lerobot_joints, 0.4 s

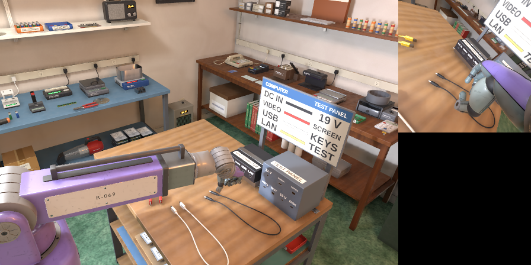R joints 11 87 61 27 -60 -39, 670 -33 120, -4 10 -99, 93 36 -1, 9, tips 17 28 104, 18 67 105, 6 37 87, -9 31 78, -18 32 70. Torso joints 702. Base. Camera 107 -634 825, 51 69 -50, 81 -58 2
{"j1.pos": 11.4, "j2.pos": 86.5, "j3.pos": 61.3, "j4.pos": 27.1, "j5.pos": -59.7, "j6.pos": -38.9, "grip.pos": 9, "thumb_x.pos": 17.5, "thumb_y.pos": 28.3, "thumb_z.pos": 104.2, "index_x.pos": 18.1, "index_y.pos": 67.1, "index_z.pos": 105.1, "middle_x.pos": 6.4, "middle_y.pos": 36.9, "middle_z.pos": 87.2, "ring_x.pos": -9.2, "ring_y.pos": 31.3, "ring_z.pos": 78.3, "little_x.pos": -18.3, "little_y.pos": 32.1, "little_z.pos": 70.2, "t1.pos": 702.1, "forward.pos": 0.0, "left.pos": 0.0, "turn_left.pos": 0.0}

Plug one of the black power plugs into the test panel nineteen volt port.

{"j1.pos": 7.0, "j2.pos": 78.5, "j3.pos": 75.9, "j4.pos": 30.0, "j5.pos": -51.9, "j6.pos": -41.6, "grip.pos": 10, "thumb_x.pos": 17.5, "thumb_y.pos": 28.2, "thumb_z.pos": 104.2, "index_x.pos": 18.1, "index_y.pos": 67.3, "index_z.pos": 105.1, "middle_x.pos": 6.3, "middle_y.pos": 36.8, "middle_z.pos": 87.2, "ring_x.pos": -9.3, "ring_y.pos": 31.5, "ring_z.pos": 78.3, "little_x.pos": -17.5, "little_y.pos": 32.3, "little_z.pos": 70.6, "t1.pos": 702.1, "forward.pos": 0.2, "left.pos": 0.0, "turn_left.pos": 0.0}
